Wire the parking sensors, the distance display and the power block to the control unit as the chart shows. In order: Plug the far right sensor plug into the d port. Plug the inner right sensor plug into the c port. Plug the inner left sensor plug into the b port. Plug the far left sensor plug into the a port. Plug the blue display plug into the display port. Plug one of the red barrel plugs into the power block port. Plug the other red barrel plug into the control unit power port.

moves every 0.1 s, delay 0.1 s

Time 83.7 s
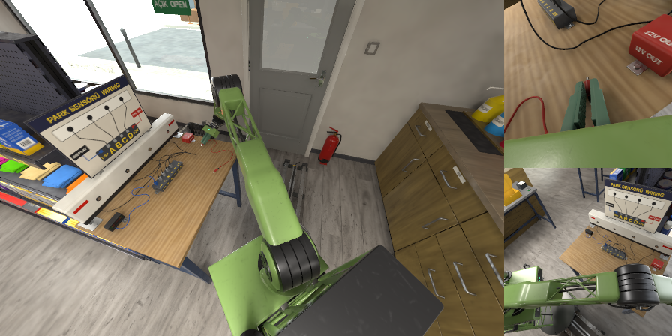C550 R409698471445553435424500565010e471585434

R499485501503500499500
R499485501508500497500
R498489501512500495500
R497488502515500494500
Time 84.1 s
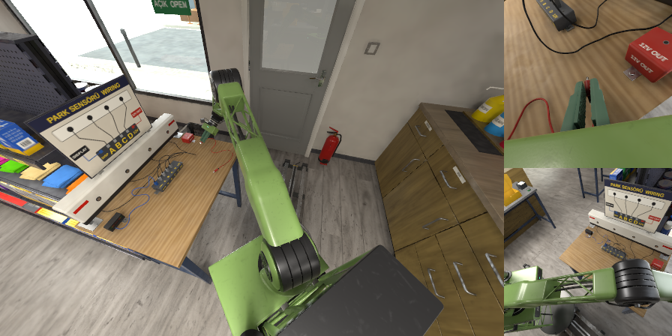C550 R408693472447561442424496565010e470574430

R497488502517500493500
R497488503517499493500
R496488503517499492500
R495489504517499492500
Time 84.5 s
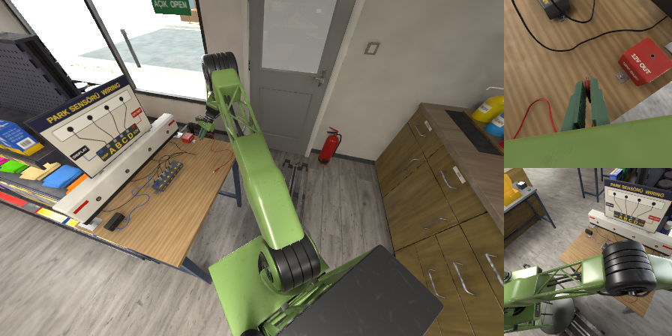C550 R407688473455579459423488562010e467558421

R494488504517499492500
R493488505517499492500
R492488505517498492500
R492488506516498491500
